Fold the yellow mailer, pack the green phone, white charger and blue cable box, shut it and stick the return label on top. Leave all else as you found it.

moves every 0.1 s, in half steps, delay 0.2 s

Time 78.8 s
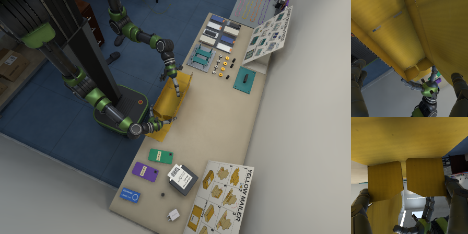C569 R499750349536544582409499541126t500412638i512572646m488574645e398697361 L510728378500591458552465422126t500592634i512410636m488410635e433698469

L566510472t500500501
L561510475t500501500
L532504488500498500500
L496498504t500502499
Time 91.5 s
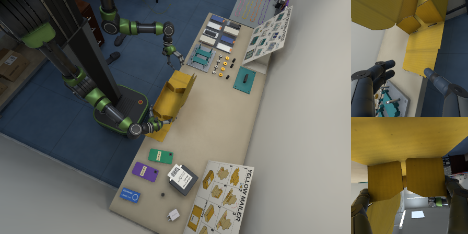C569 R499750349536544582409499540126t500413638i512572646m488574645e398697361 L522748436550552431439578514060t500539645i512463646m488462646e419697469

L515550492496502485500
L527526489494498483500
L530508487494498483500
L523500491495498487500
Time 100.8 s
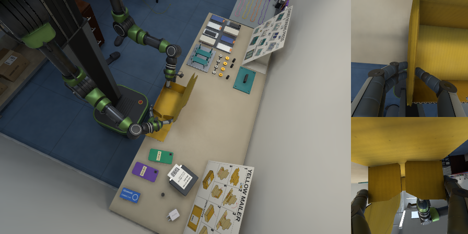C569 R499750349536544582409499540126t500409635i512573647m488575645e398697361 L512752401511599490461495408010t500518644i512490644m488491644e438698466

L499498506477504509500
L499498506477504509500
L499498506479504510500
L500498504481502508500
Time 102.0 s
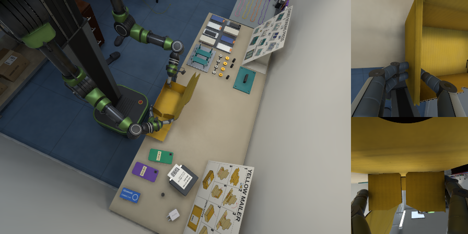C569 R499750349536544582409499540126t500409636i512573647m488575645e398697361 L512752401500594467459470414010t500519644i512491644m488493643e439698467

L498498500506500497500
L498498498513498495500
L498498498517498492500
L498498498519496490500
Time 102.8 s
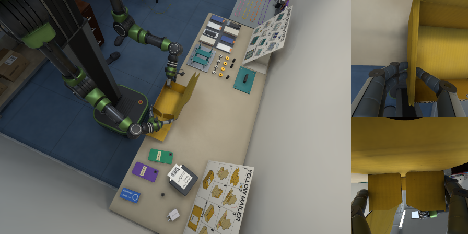C569 R499751349536544582409499540126t500409636i512573647m488575645e398697361 L512752401507598481460486409009t500517644i512491645m488491645e438698467

L496500496521496490500i500517492m500517492
Ri500498500m500499501 L498500498521496490500
R498498502 L498500498523496491500
Ri500499500 L498502498523496489500t500476487i500518491
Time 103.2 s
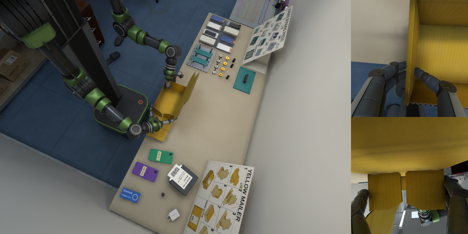C569 R499751349536544582409499540126t500410636i512573647m488575646e398697361 L512752401512599493461499408009t500516643i512490645m488490645e439698466

L498502498521496490500
Rt500501501 L498502498517498492500
L498502500513498493500t500478489m500519491
L498500500509500495500
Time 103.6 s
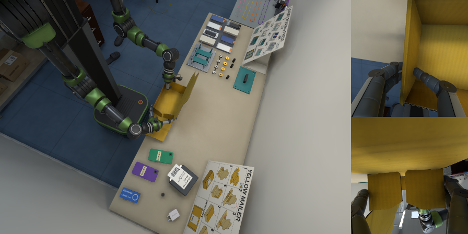C569 R499751349536544582409499540126t500410636i512572646m488575646e398697361 L512753400519598509464515408008t500515642i512489645m488490646e439698464

L498500502
hold
Lt500479490i500520490m500520490
hold
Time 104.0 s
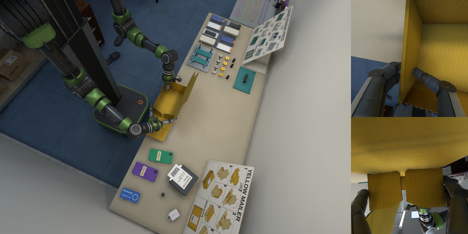C569 R499751349536544582409499540126t500410636i512572647m488575646e398697361 L512753400521597513465520409008t500514642i512489645m488490646e440698463

hold
Lt500484494i500515493m500515493
Lt500490497i500511495m500511496
L498498502496500502500t500494499i500508497m500508497
L498498502492500503500t500496499i500506497m500506497
L496498504483500506500t500497500i500505498m500505498
L495498505477502509500t500498500
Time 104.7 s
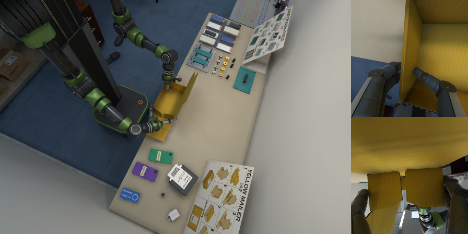C569 R498750349536544582409499540126t500410636i512572647m488575646e398697361 L512753400521597513464520409009t500515643i512488646m488489646e440698464

L493498505472502513500t500499501i500505498
L493498505470502513500t500499500i500504498m500504498
L494498503475500509500t500499500i500503498
L496498504481500506500
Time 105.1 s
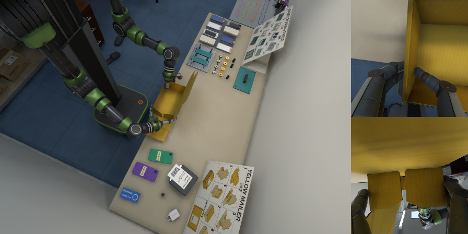C569 R498750349536544582408499540126t500410636i512572647m488575646e398697361 L512753400514599499463504407012t500517644i512488646m488489646e438698465

Lm500503499
hold
Li500502499
Lt500499499
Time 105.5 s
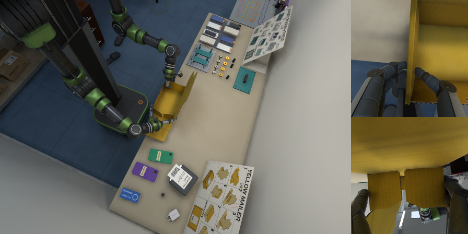C569 R498750349536544583408499540126t500410636i512572647m488576646e398697361 L511753401511599488463493407013t500518644i512488645m488489646e437698467

Lm500503499
Lt500498499i500503499m500504499
Lt500497500
Lt500495499i500505499m500505498
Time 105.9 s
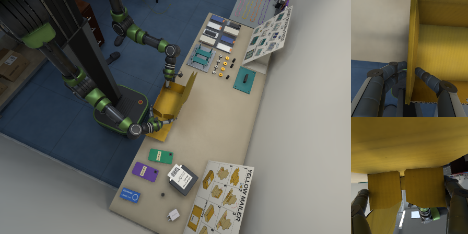C569 R498750349536544582408499540126t500410636i512572647m488576646e398697361 L511753401511599488463493407014t500519644i512487645m488488646e437698467

Rt500501500m500499500 Lt500488496i500510497m500511496
Rt500499500i500501500m500501500 Lt500480491i500516493m500517492
Rt500498498i500502500m500502499 Lt500479490i500518492m500519491
Rt500496497i500504499m500504498 Li500517492
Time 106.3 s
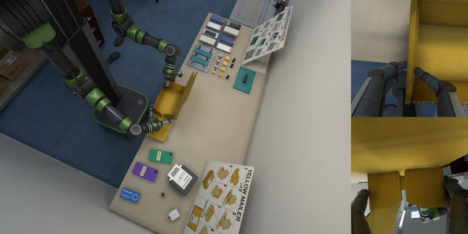C569 R498750349536544582408499540126t500410636i512572647m488576646e398697361 L511753401511599488463493407010t500517644i512489646m488489646e437698467

Rt500496496i500505498m500504497
Rt500494496i500513492m500511492 Li500515493m500516493
Rt500498499i500513492 Lt500480491
Rt500502502
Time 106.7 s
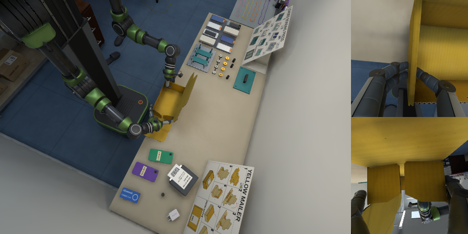C569 R499750349536544582409499540126t500406633i512576645m488580644e398697361 L511753400511599488463493407006t500515644i512492644m488492644e437698467

Rt500506505m500503498
Rt500507505
hold
hold
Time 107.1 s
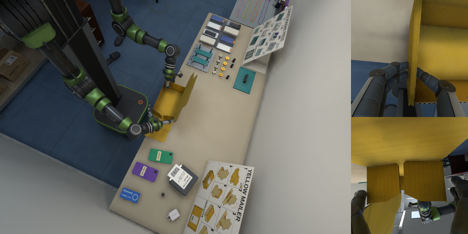C569 R499750349536544582409499540126t500407634i512588638m488588638e398697361 L511753400511599489463493407006t500516644i512492644m488492645e437698467

hold
Rt500503501
R498500498
R497500492498498500500
R494500479496496500500t500502502
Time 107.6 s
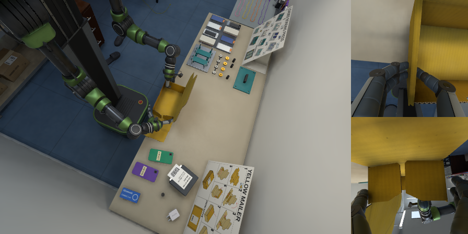C569 R499750349536544582409499541126t500410636i512588638m488588638e398697361 L511753401511599489463493407006t500516644i512492644m488492645e437698467

R492502467492494501500t500501501
R493502459490494501500t500499500
R493502459490494501500
R494502467
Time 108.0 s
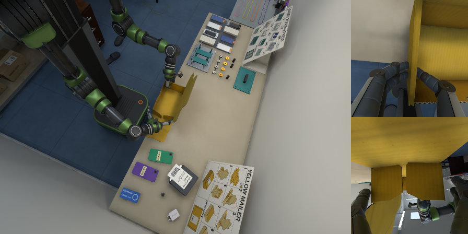C569 R498751346535545582408500539126t500412637i512588638m488588638e399697359 L511753401511599488463493407006t500516644i512492644m488493645e437698467

R495500475496496500500
hold
R496498496498498500500
R498500500
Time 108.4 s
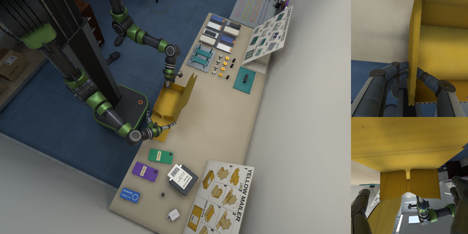C569 R497752340532549581407501536126t500411637i512588638m488588638e402696356 L511753400511599488463493407006t500516644i512492644m488493645e437698467

hold
hold
Lt500479490i500513494
hold
R496498502
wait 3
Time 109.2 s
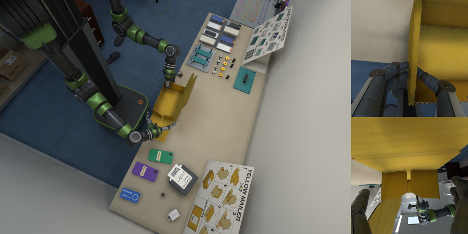C569 R497752339532550581407502536126t500411637i512588638m488588638e402696355 L511753400511599489463493407006t500516644i512492644m488493645e437698467

R494494499498498500500t500504503i500496503m500496503
R488490497494498499500t500512508i500488508m500488508
R479482493488494497500t500513508i500487508m500487508
R471476492484492496500t500513506i500486506m500487506
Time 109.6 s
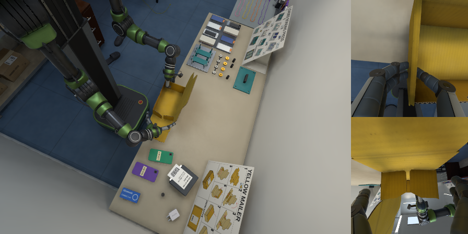C569 R496751339531550581406502535126t500413638i512587639m488587639e402696356 L511753400511599489463493407006t500516644i512492644m488493645e437698467

R465470490481488494500t500514502i500486503m500486503
R465466490477486491500t500512501i500489501m500488501
R468466494477486487500t500512500i500488500m500487500
R478468501478484483500t500512500i500488500m500488500
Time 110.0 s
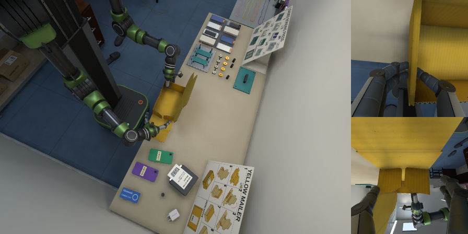C569 R491747337529557577405508530122t500430646i512569647m488569647e399697358 L511753400511599488463493407006t500516644i512492644m488493645e437698467

R487470507480486482500t500511500i500488500m500488500
R495472511482484480500t500511500i500488500m500488500
R496472514482486478500t500511500i500488500m500488500
R498474516482484478500t500511500i500488500m500488500
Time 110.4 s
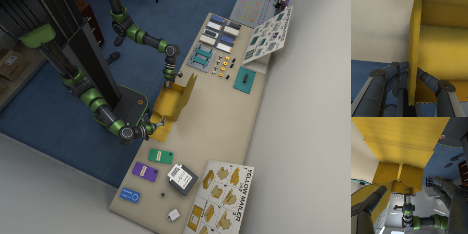C569 R488742336528564571404520520094t500444646i512555647m488555647e395698361 L511753400511599489463493407006t500516644i512492644m488493645e437698467

R498474516482486478500t500511500i500488500m500488500
R498474516483486476500t500511500i500488500m500488500
R498474516485486476500t500512500i500488500m500488500
R498474516484484478500t500512500i500489500m500489500
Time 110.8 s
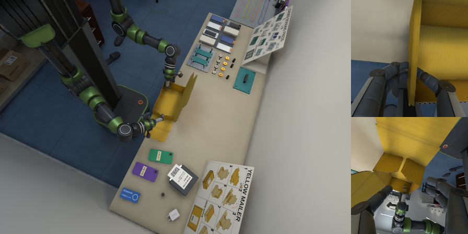C569 R488738339531568567406534508067t500457646i512541647m488541647e393698363 L511753400511599489463493407006t500516644i512492644m488493645e437698467

R498472516482484478500t500504500i500497500m500497500
R498474514482486478500t500512497i500490498m500490498
R498474516482486478500t500504499i500498500m500498500
R498474516482486478500t500512497i500491498m500491498
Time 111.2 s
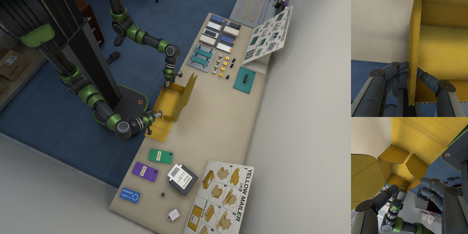C569 R488734341534570562412547496046t500468646i512531647m488531647e391698365 L511753400511599489463493407006t500516644i512492644m488493645e437698467

R498474516482486478500t500498501i500501501m500501501
R502476516484486478500
R509482523486486478500
R521488531488488480500
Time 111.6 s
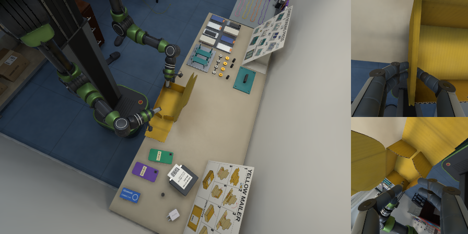C569 R488729343539572558420557483033t500475644i512526646m488525646e389698367 L511753400511599489463493407006t500516644i512492644m488493645e437698467

R530494538490490481500
R537498543490490483500
R539500547492490483500
R539500549492492483500
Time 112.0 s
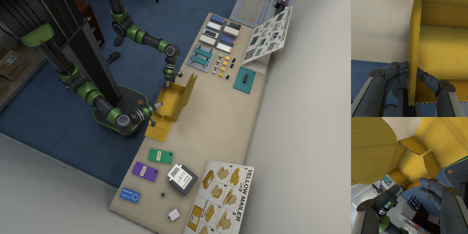C569 R492728348543571556428565473039t500472645i512528647m488528647e389698368 L511753400511599489463493407006t500516644i512492644m488493645e437698467

R536500551494494483500
R536498551494494483500
R536498553494494483500
R534498552492492483500
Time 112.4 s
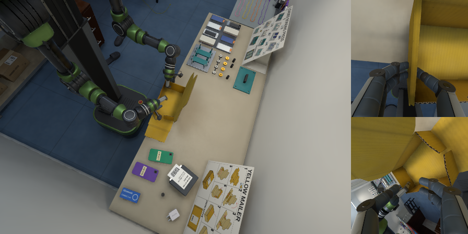C569 R498728356547569555436569467039t500471645i512528647m488528647e389698368 L511753400511599489463493407006t500516644i512492644m488493645e437698467

R532498554492494485500
R530498556494494485500
R527498558494494485500
R525500557494494485500
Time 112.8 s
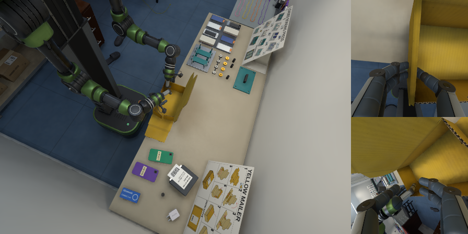C569 R505728366551567553445573461039t500471645i512528647m488528647e390698368 L511753401511599489463493407006t500516644i512492644m488493645e437698467

R524504555494494485500
R522508553495496489500
R518520549497496494500
R515532542
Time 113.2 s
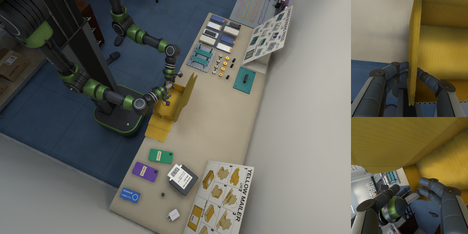C569 R510728376555565553453576456039t500471645i512528647m488528647e390698368 L511753401511599489463493407006t500515644i512492644m488493645e437698467

R512544538500496502500 Lt500479489i500512495m500514494
R510548535500496504500
R510548535
R510546537500498504500
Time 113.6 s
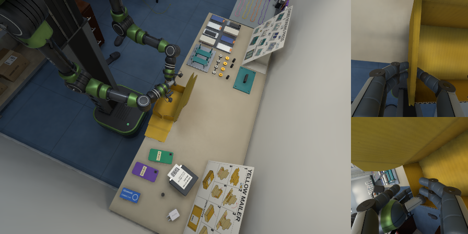C569 R513734383554565553454576454039t500471645i512528647m488528647e392698367 L511753401511599489463493407006t500515644i512492644m488493645e437698467

R510540537
R510534535
R507526525
R504518515
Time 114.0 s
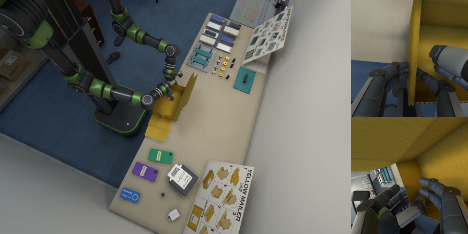C569 R515742389552566554453575453039t500471645i512528647m488528647e395698367 L511753401511599489463493407006t500515644i512492644m488493645e437698467

R500516504
R498514502
R498514502
R498514502
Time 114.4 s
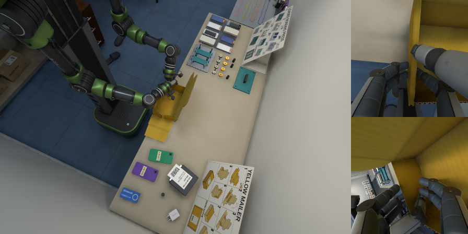C569 R516746392552566554453575453039t500471645i512528647m488528647e397698367 L511753401511599488463493407006t500515644i512492644m488492645e437698467

R498516502
R498518500 L498498500
R498520500
R498520500t500504500
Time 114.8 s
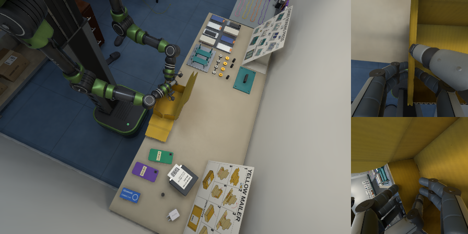C569 R516748392553566554454575454042t500469645i512528647m488528647e398698367 L511753401511599489463493407006t500515643i512491645m488492645e437698467

R498522500t500506500 Li500515494m500515493
R500522500t500509500
R500520500t500512499
R502518500t500515499 Lt500481491i500516493
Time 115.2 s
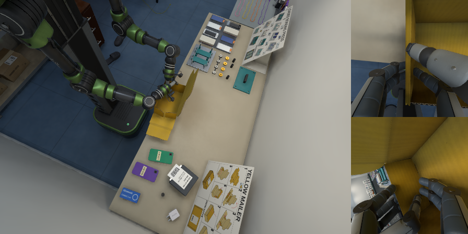C569 R516749392553565555455576454048t500462646i512528647m488528647e398697367 L511753401511599488463493407006t500514643i512490645m488492645e437698467

R500518500t500517498
Rt500518498
Rt500520497
Rt500522496
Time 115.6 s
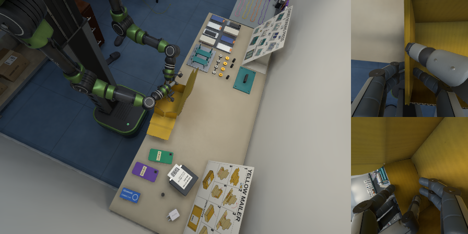C569 R516750392553564556456577454049t500462647i512528647m488528647e399697367 L511753401511599488463493407006t500514643i512490646m488492645e437698467

Rt500523496
Rt500524495
Rt500525495
Rt500527495 Lt500483491i500517492m500516492
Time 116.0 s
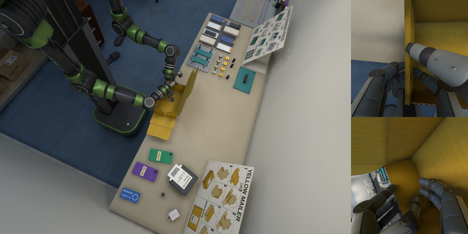C569 R516750392554563556456577455048t500463646i512528647m488528647e399697366 L511753401511599488463493407005t500513643i512490646m488492645e437698467

Rt500527494
Rt500528494
Rt500528493 Lt500482491m500516492
Rt500528493
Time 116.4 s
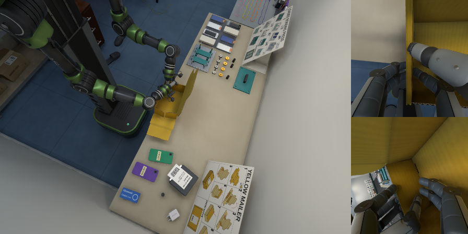C569 R516749392554563556456578455045t500466646i512528647m488528647e399697366 L511753401511599488463493407004t500513643i512491645m488493645e437698467

Rt500528493 Lt500487494i500512495m500511495
R496526500t500529492 Lt500491497i500509497m500508497
R496530498 Lt500493498i500507498m500506498
R495534495t500529492 Lt500495498i500505498m500505498
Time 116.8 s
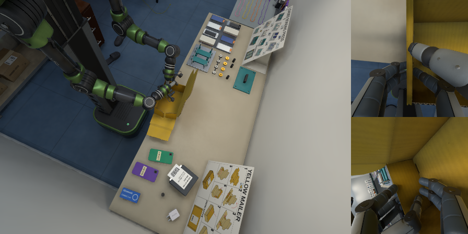C569 R516749392554563556456578455043t500467646i512528647m488528647e399697366 L511753401511599488463493407004t500513643i512491645m488493645e437698467

R495536495 Lt500496499m500504498
R495536495 Lt500497499i500504498m500504498
Rt500529491 Lt500497499m500503498
Rt500530491 Lt500496499i500504499m500503499
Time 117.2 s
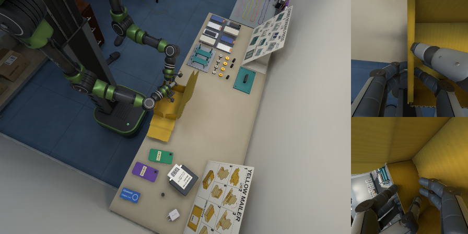C569 R516749391555562556457578455043t500468646i512528647m488528647e399697366 L511753401511599488463493407006t500514644i512491646m488493646e437698467

Li500503499
Lt500496499m500502500
hold
hold
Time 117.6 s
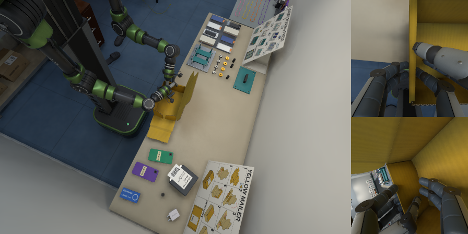C569 R516749390555562556457579456043t500468646i512528647m488528647e399697366 L511753400511599488463493407006t500516645i512491646m488493646e437698467

R498510502493498511500t500524493i500506500m500506500 Lt500493497i500505498m500504498
R498484496493494511500t500515496i500515500m500515500 Lt500487495i500509496m500509496
R494450479493492509500t500511497i500515500m500516500 Lt500481491i500514494m500514494
R485422458495492505500t500504498 Lt500480490m500513494
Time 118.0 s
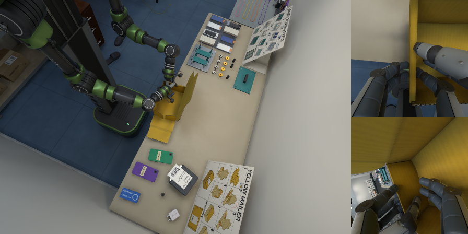C569 R516749390555562556457578455043t500469646i512529647m488528647e399697366 L511753400511599488463493407006t500516645i512491646m488493646e437698467

R475402437498500502500t500488502 Lt500481491
R463408423500506502500t500479503m500502500
R453436408505514509500t500480502
R444464397508516517500t500486501i500501500
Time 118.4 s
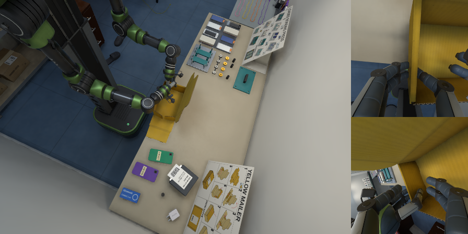C569 R514736382551566556455576452054t500473644i512543647m488544647e397698366 L511753401511599488463493407004t500514644i512493645m488494646e437698467

R436488392513520526500
R430496393515522530500
R424496396516524532500 L502500500500502500500
R419490404515524530500 L502500502500506500500
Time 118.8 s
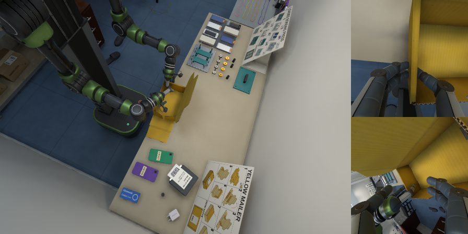C569 R506730367550567554446573459071t500456646i512543647m488544647e391698367 L511753401511599488463493407004t500514644i512492645m488494646e437698467

R421486418513522526500 L504498502500510500500
R431484435512520522500 L508498503500512500500
R456488461 L510498501500512500500
R478494483 L510500501498512500500
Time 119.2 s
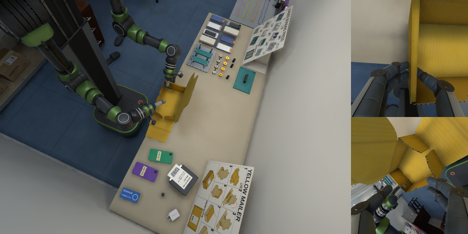C569 R491728348546571554427565477072t500455646i512544647m488544647e387698370 L512753401510599488460493409004t500514644i512492645m488494645e438698467

L508500501498510500500
L506500501500510500500
hold
hold
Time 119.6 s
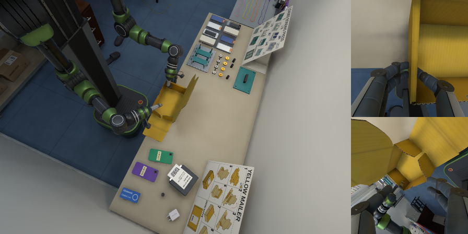C569 R487727345545571554424562481072t500455646i512544647m488544647e386698371 L513753401510599487453493412004t500514644i512492645m488494645e440698465

hold
R500504498504502504500 Lt500486494i500510496m500510496
R501508494507506509500 L498496500t500495499i500504499m500504499
R501518488514512516500 L500480496502498500500t500501500i500499500m500499500
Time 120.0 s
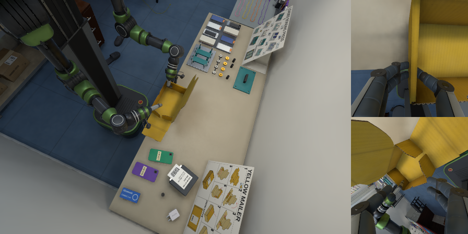C569 R487727345544572554424562481072t500455646i512544647m488544647e386698371 L514753401509599488452494413004t500514644i512492645m488494645e441697465

R502526486520516520500 L503458490506494499500t500502500i500498500m500498500
R502534482523520525500 L503430478510490499500t500503500i500497500m500497500
R504536480525522529500 L501414462512488501500t500504500i500496500m500496500
R505536478527522529500 L489420436501488510500t500513500i500485500m500482500
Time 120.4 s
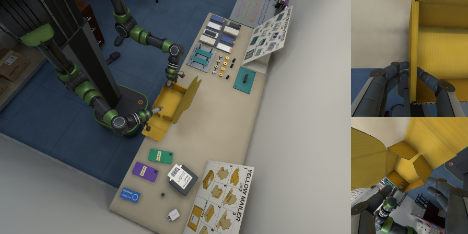C569 R487731343541571557417555492072t500455646i512544647m488544647e387698370 L514749400510599490453495412009t500517645i512490646m488492646e442697464

R505536478527522529500 L480442415486488516500t500520500i500477500m500475500
R503536478527522529500 L473468402473490521500t500520500i500476500m500475500
R502536480525522529500 L473490404471490521500t500511500i500484500m500483500
R504536482525522529500 L478528431478494516500
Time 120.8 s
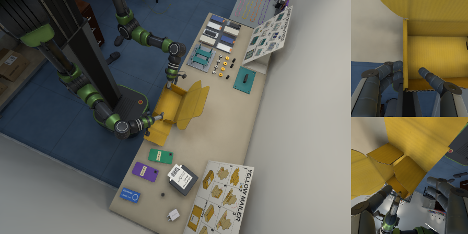C569 R488737339537568564409540511072t500455646i512544647m488544647e390698367 L512737388505599489460492409040t500531645i512474646m488474646e446696460

R506536485523522527500 L485566460485496508500
R507532489521518525500 L492590485
R511530495518516520500 L496592498m500498501
R516526504514512516500 L498580504m500495501
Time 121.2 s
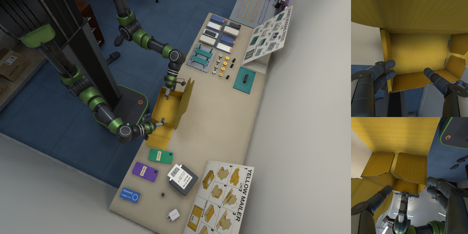C569 R489743336535564569406521528072t500455646i512544647m488544647e393698363 L509742376497597477465478409057t500539645i512463646m488466646e448696457

R519526510511510511500 L502556502m500499500
R518522516509508509500 L500542502
R518518516507506505500 L498536502
R516512514506504503500 L498528504
